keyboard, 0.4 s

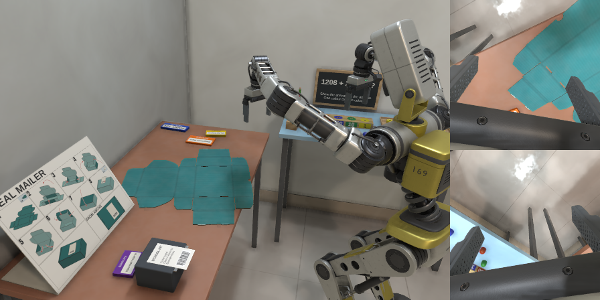R 536 523 1392, 0 100 0, -80 0 -60, 110. L 132 558 1354, 0 100 0, -80 0 -60, 110. Base. Camera 1565, 0 47 88, 100 0 0

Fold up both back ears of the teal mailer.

R> a1 L> s1 B 42 0 0.1
